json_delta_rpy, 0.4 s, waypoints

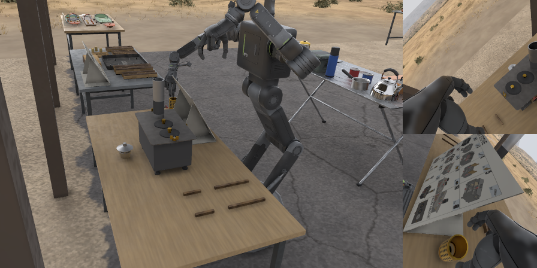R 328 -454 132, 0 0 -100, 51 86 0, 73, tips 15 3 124, 24 91 125, 6 91 125, -10 40 66, -21 39 60. L 446 339 573, 0 -1 -100, -98 17 0, 71, tips 15 -4 125, 24 -89 126, 6 -90 126, -10 -40 66, -21 -40 59. Base. Camera 1004 1483 883, -37 -81 -45, -92 40 4

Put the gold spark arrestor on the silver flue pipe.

{"right": {"position": {"x": -1.8, "y": -1.2, "z": -55.0}, "grip": 0.77, "thumb": {"thumb_x": 0.0, "thumb_y": -0.1, "thumb_z": 0.0}, "index": {"index_x": 0.0, "index_y": 0.2, "index_z": 0.0}, "middle": {"middle_x": 0.0, "middle_y": 0.2, "middle_z": 0.0}, "ring": {"ring_x": -0.1, "ring_y": 0.0, "ring_z": -0.2}, "little": {"little_x": 0.3, "little_y": -0.1, "little_z": 0.1}}, "left": {"position": {"x": 0.4, "y": 0.1, "z": -0.6}, "thumb": {"thumb_x": -0.1, "thumb_y": -0.1, "thumb_z": 0.0}, "index": {"index_x": 0.0, "index_y": -0.2, "index_z": 0.0}, "middle": {"middle_x": 0.0, "middle_y": -0.2, "middle_z": 0.0}, "ring": {"ring_x": -0.1, "ring_y": 0.0, "ring_z": -0.4}, "little": {"little_x": 0.3, "little_y": 0.0, "little_z": 0.1}}, "base": {"forward": 0.3, "left": 0.1, "turn_left": 0.0}}
